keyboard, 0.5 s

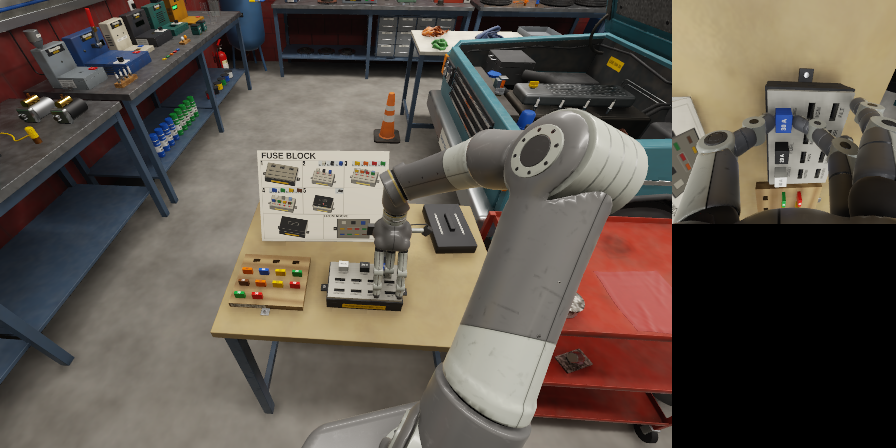R 145 717 565, -1 100 -6, -7 -6 -100, 21, tips 0 -23 175, 30 94 176, 0 21 178, -30 95 176. Camera 791, 0 70 72, 100 0 0

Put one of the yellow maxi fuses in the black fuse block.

> a30 r33 w1 z4 thumb 0 -1 1 index 0 15 -9 middle 0 2 0 ring 0 17 -9
